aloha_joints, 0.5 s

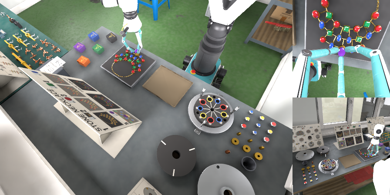R joints 104 83 -88 123 -88 93 -25, 416 -334 54, 0 0 -100, -44 -90 0, 19, tips 0 -14 199, 15 8 199, -15 8 199. Torso joints 188. Base. Camera 898 60 668, -37 -29 -88, -51 86 -7
[1.817, 1.457, -1.528, 2.143, -1.537, 1.628, -0.429, 0.11, 0.000, -0.014, 0.199, 0.015, 0.008, 0.199, -0.015, 0.008, 0.199, 0.188, 0.000, 0.000, 0.000]

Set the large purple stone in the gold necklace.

[1.794, 1.464, -1.540, 2.147, -1.553, 1.603, -0.414, 0.02, 0.000, -0.011, 0.198, 0.011, 0.006, 0.197, -0.011, 0.006, 0.198, 0.188, 0.000, 0.000, 0.000]
